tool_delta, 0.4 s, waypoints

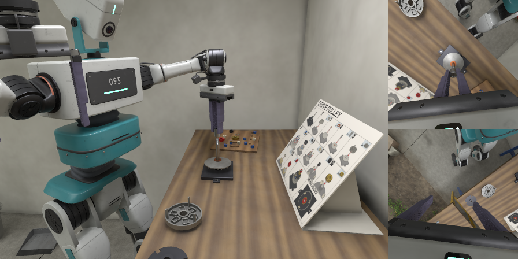R -275 112 419, 0 100 1, 82 -1 57, 128. L 73 278 883, 0 100 0, -65 0 76, 20. Camera 1273, -1 30 95, 100 5 0

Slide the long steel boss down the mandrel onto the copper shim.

R500500500 L500500545500500500489
